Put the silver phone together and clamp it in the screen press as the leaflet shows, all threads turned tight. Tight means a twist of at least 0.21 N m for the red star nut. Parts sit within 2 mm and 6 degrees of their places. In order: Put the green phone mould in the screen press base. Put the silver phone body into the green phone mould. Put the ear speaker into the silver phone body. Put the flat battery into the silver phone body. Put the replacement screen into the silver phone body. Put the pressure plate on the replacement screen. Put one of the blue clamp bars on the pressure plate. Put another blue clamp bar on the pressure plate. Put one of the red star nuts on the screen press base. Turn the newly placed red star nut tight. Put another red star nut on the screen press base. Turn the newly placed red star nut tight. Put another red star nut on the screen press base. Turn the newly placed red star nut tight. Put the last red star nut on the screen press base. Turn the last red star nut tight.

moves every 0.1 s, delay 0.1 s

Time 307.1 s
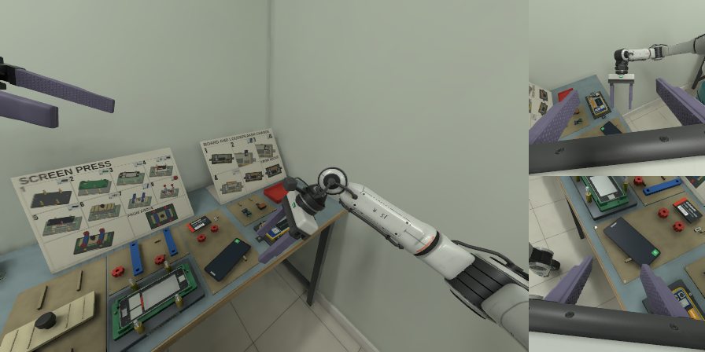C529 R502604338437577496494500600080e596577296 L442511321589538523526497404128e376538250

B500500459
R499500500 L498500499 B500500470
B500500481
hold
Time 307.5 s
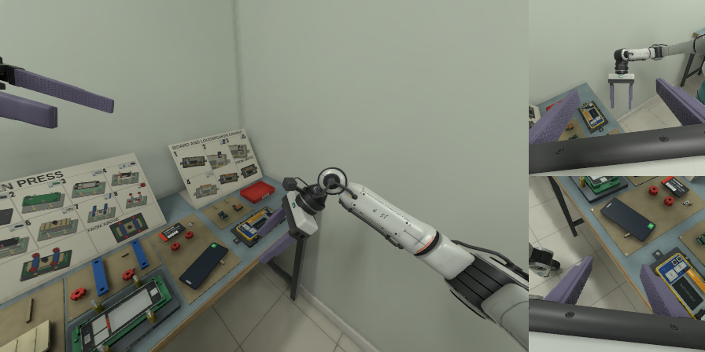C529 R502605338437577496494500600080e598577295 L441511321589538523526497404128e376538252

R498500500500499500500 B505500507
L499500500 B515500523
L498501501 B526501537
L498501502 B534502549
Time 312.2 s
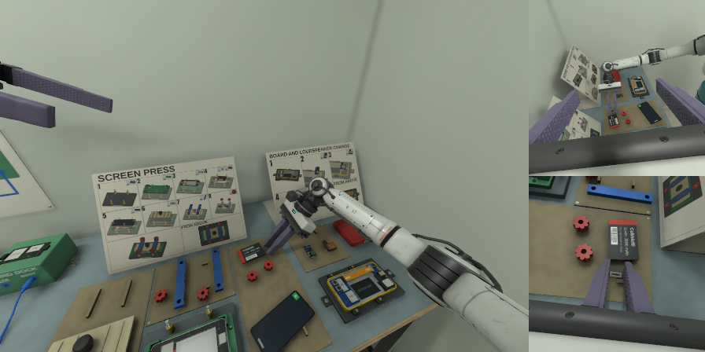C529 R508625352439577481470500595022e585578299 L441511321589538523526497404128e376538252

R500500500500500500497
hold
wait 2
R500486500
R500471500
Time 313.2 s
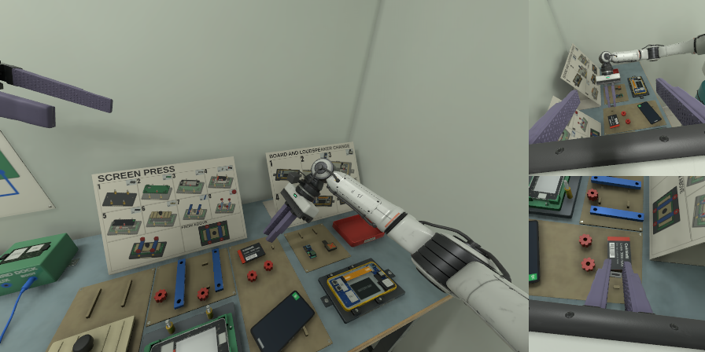C529 R508609352439577481470500596019e587572301 L441511321589538523526497404128e376538252

R500493499
hold
hold
hold
B497500504
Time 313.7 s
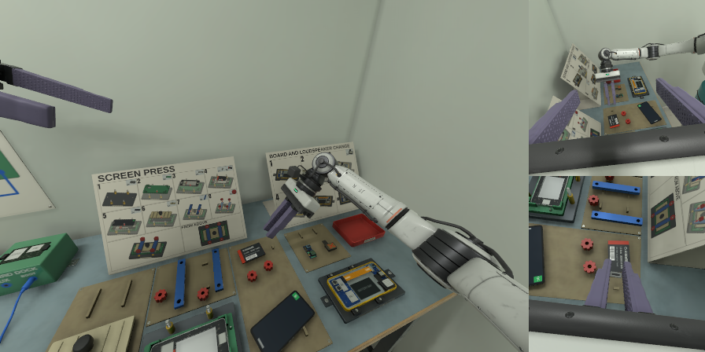C529 R508606351440577481470500595019e587570302 L441511321589538523526497404128e376538252

B489500516
B478499532
R498499498 L498499496 B468499547
B461498558
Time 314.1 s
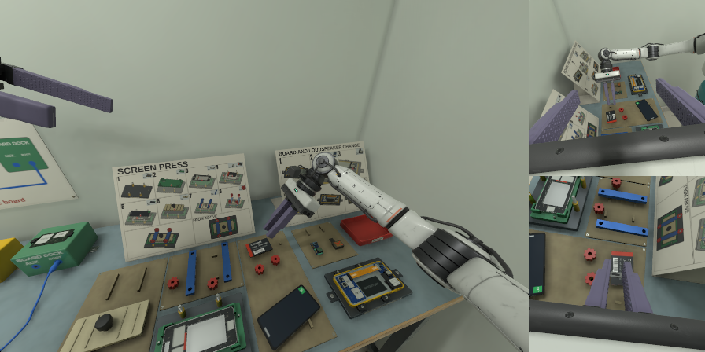C529 R508606351439577480470501595019e588570302 L441511321589538523526496404128e377538256

R499499500501500500500 B457498565
B456497566
B459497562
B464498554
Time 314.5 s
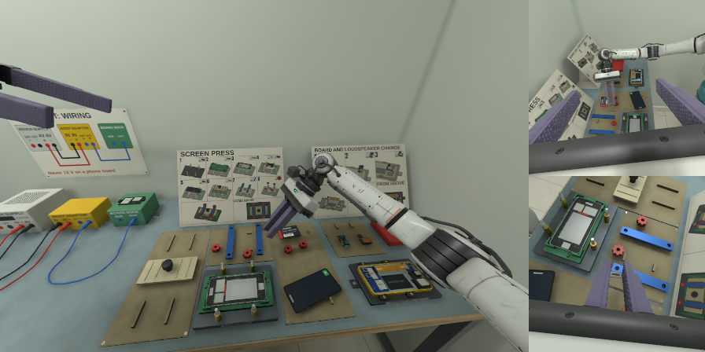C529 R507606352439577481470500595019e587570302 L441511320590538523526497404128e377538252

B472499543
B482499527
R501501501 B493500511
R503502501 L502501504
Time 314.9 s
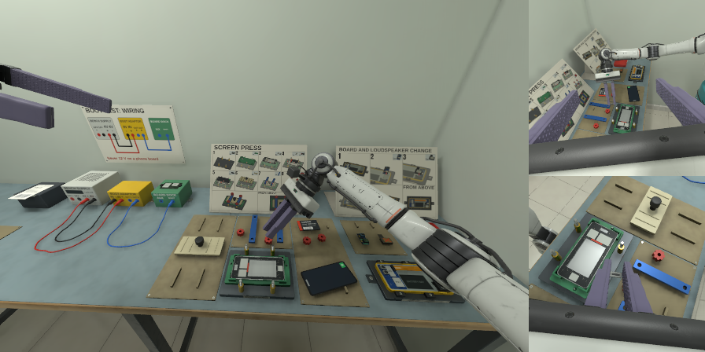C529 R507606352440577481470500595019e587570303 L441511321589538523526497404128e377539254

L501501503
hold
hold
hold
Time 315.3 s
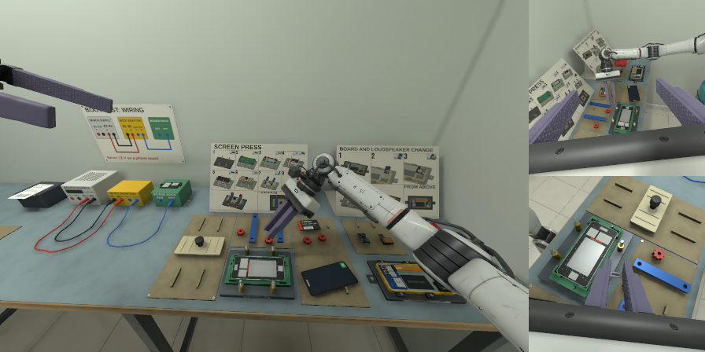C529 R508606352439577481470500595019e587570302 L441511321589538523526497404128e376538252

hold
R491500494500503500500
R481501487500507500500
R473506481500511500500
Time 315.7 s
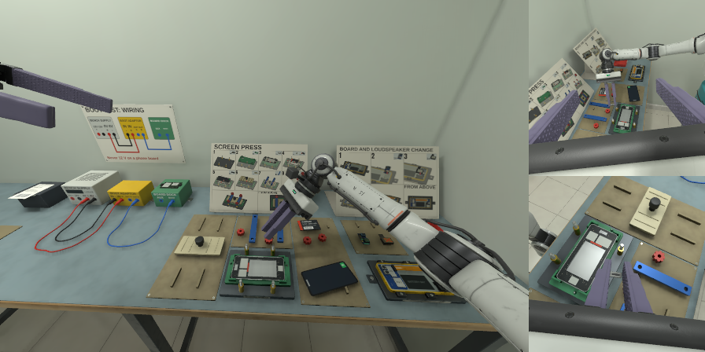C529 R505606350439577483473500596019e588571301 L441511321589538523526497404128e376538252

R467511478500513500500
R465514477500513500500
R465515477499513501500
R470516480499511501500
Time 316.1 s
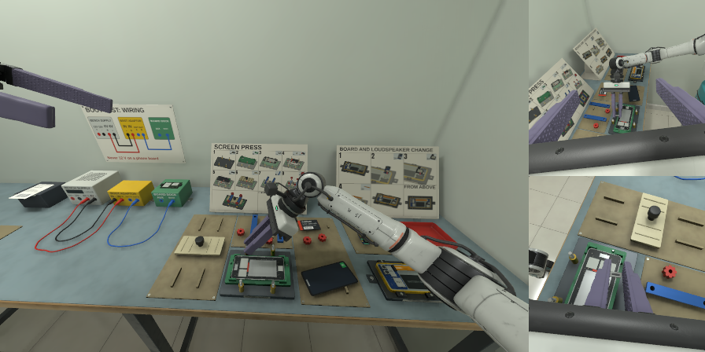C529 R490611340437578495493500600019e589578298 L441511321589538523526497404128e376538252

R477515484500509500500
R486512491500506500500
R494509496
R499504499
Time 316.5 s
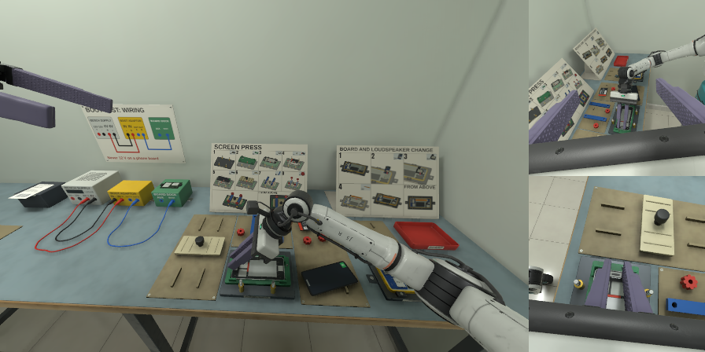C529 R482617335437577503504500600019e587583296 L441511321589538523526497404128e377538252

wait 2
R500500500
hold
R500502500
R500503501
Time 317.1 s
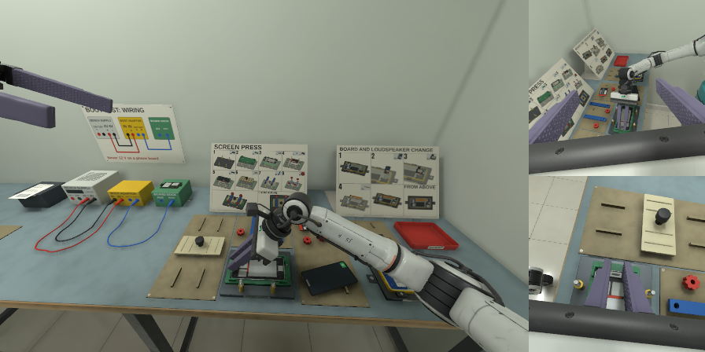C529 R482618334437577503504500600019e587583295 L441511321589538523526497404128e376538252

R500503501
R500503500
hold
R500502500
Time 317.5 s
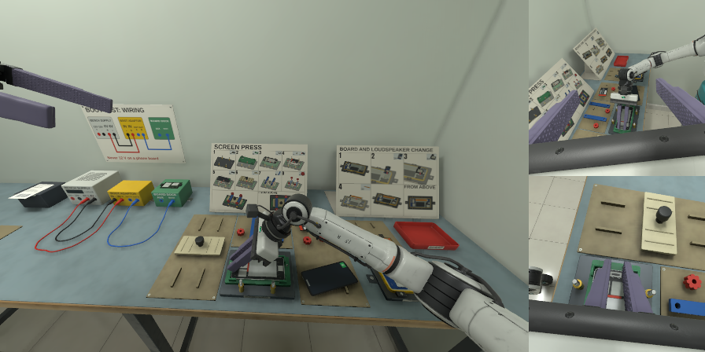C529 R482619334437577502504500600019e587584295 L441511321589538523526497404128e376538252

R500501500
hold
hold
R500500500500500500507
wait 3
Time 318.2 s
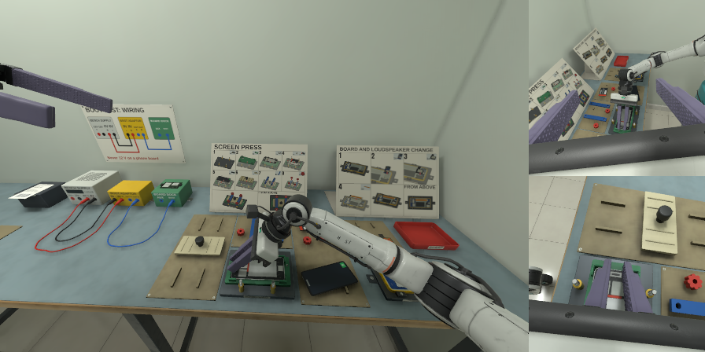C529 R482619334437577502504500600019e587584295 L441511321589538523526497404128e376538252

hold
hold
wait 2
R500487500
R501475501500501500500
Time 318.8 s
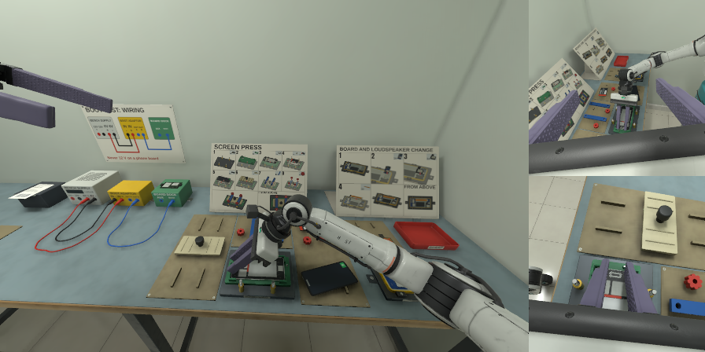C529 R482619334437577502504500600026e587584295 L441511321589538523526497404128e376538252

R508474506500506500500
R517479513500512500540
R529487523500519500540
R539495530500525500540
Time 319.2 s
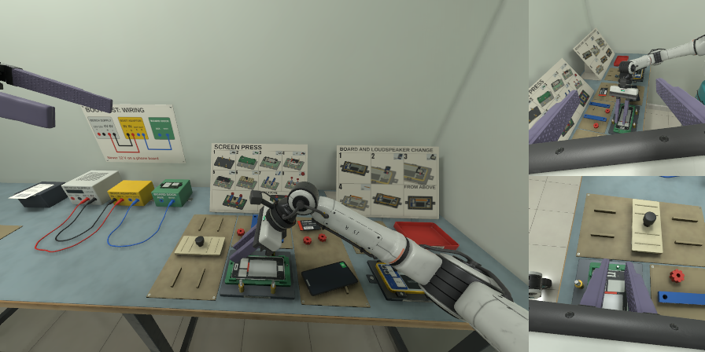C529 R485609337437577509514500599026e590580296 L441511321589538523526497404128e377538252

R544501533500528500540
R546503535500530500540e522504485
R547505535500530500540e518505486
R548507533500530500540e515502489
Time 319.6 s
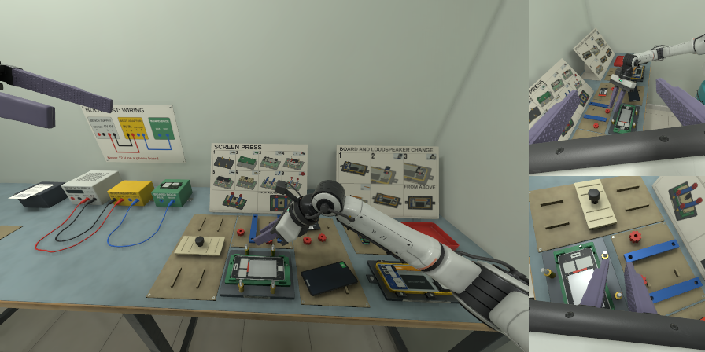C529 R504608352446577534553500585026e601580291 L441511321589538523526497404128e376538252

R548507533500530500540
R548507533501530500540
R548509532501530499540
R548511531500529499500
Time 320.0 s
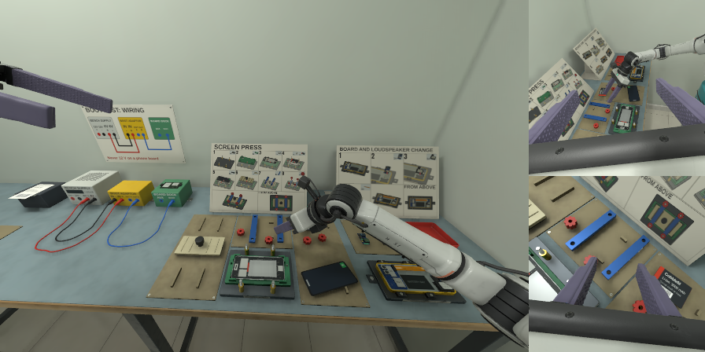C529 R526611366466577554585501552066e607581286 L441511321589538523526497404128e376538252

R544512528500527500500
R538513523500524500500
R525511515500516500500
R512508507501508499500
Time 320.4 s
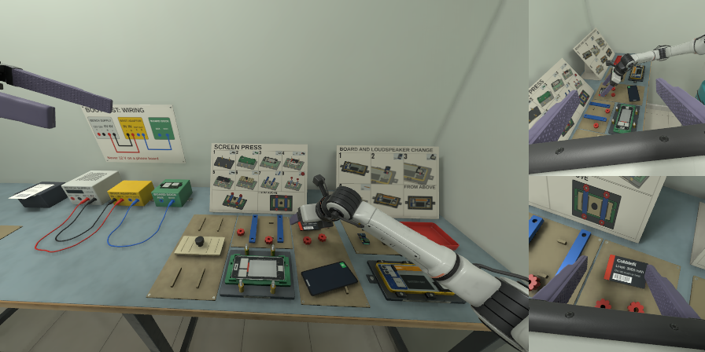C529 R546617378491577563599501513096e605583286 L441511321589538523526497404128e376538252

R504504503
hold
R500500500
hold
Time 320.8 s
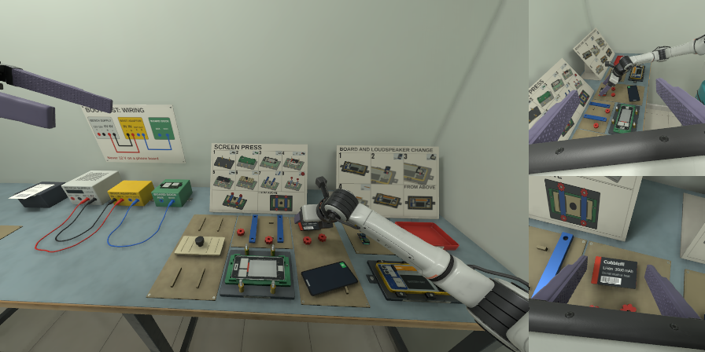C529 R549619380496577564600500506096e604583286 L441511321589538523526497404128e376538252

R500501500500500500497
R499506503
R499511506
R500510505
R500506502
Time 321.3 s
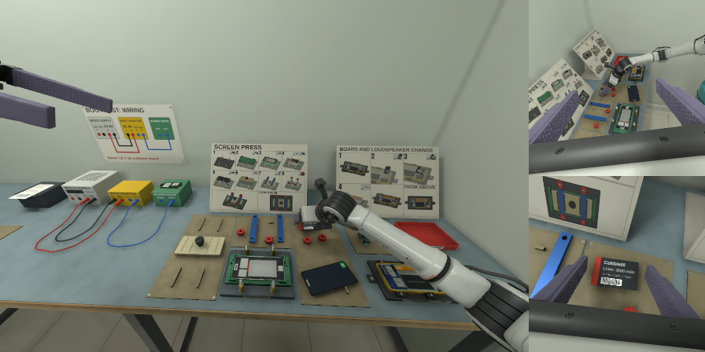C529 R549621382496577564600500506096e603584286 L441511321589538523526497404128e376538252

R500504500500500500497
hold
R500501500500500500497
hold
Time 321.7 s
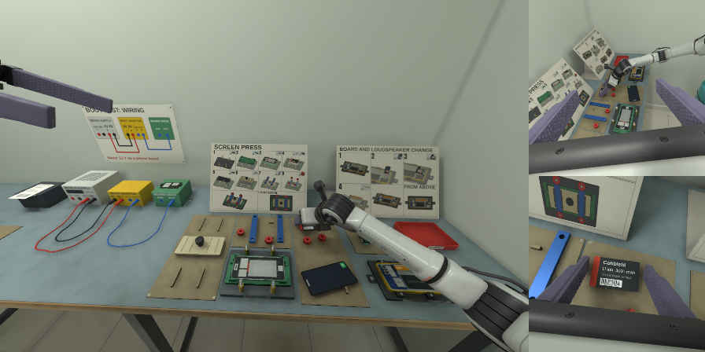C529 R549623382496577564600500506090e603585286 L441511321589538523526497404128e376538252

R500500500500500500497
hold
R500500500500500500497
hold
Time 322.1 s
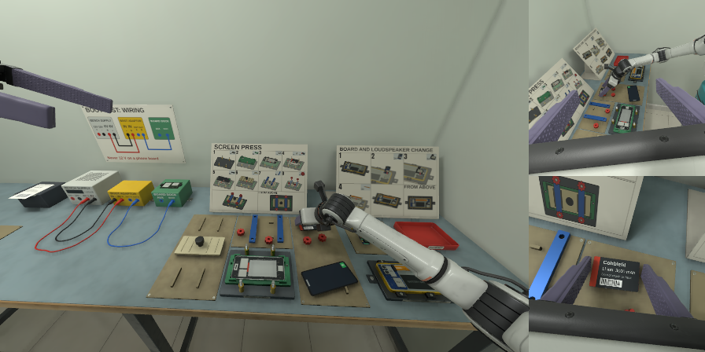C529 R549624382496577564600500506084e603585286 L441511321589538523526497404128e376538252

R500500500500500500497
hold
R500500500500500500497
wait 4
R500486500
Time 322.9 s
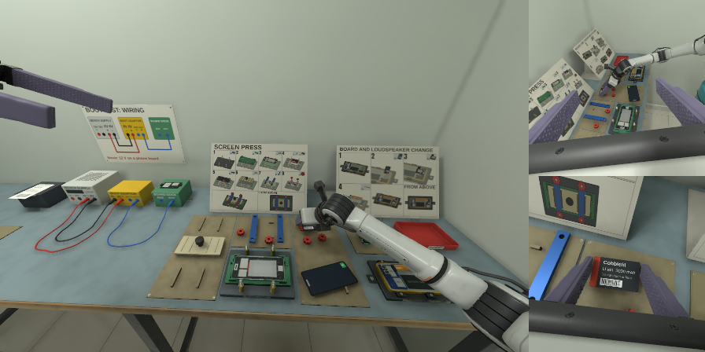C529 R549623382496577564600500506079e603585286 L441511321589538523526497404128e376538252

R498473498
R491471490
R482477481500501500500
R472482472500502500500
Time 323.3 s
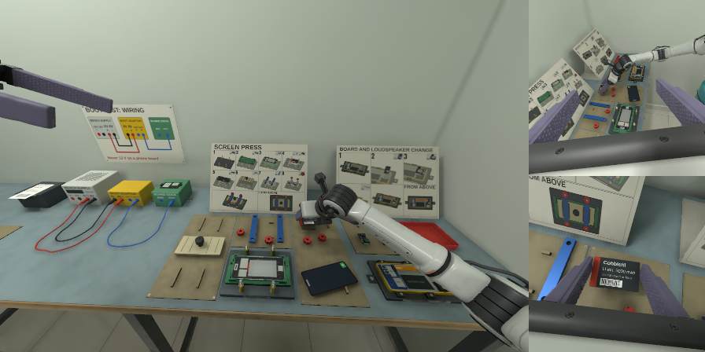C529 R547615380496577564600500506079e603582288 L441511321589538523526497404128e376538252

R466486465499503500500
R463490462499503500500e482500511
R462493460500503500500e484490515
R462496460500503500500e483484518
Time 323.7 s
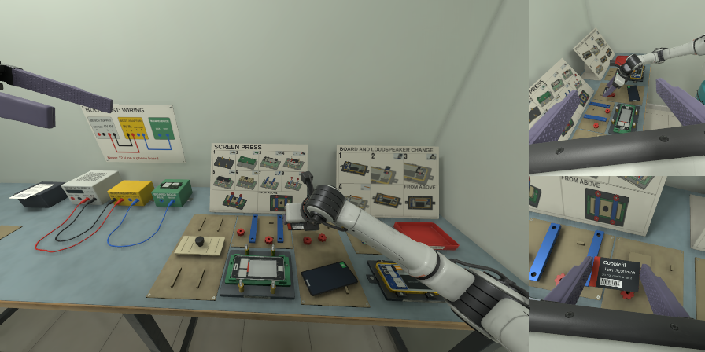C529 R533608366498577564600500503079e597583291 L441511321589538523526497404128e376538252

R462499460500503500500e478481519
R462504460499503500500e472482519
R463509461499503500500e468483518
R468517466e470485514
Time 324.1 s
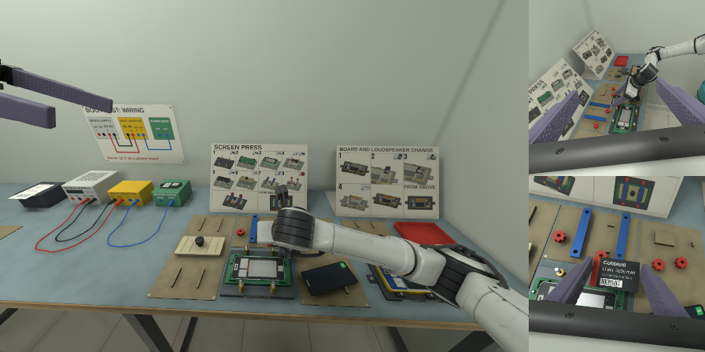C529 R516608348501576565600500498079e587575300 L441511321589538523526497404128e376538252

R474522473499501500500e474488510
R485521483499501500500e484491506
R494515493e494495503
R499508499
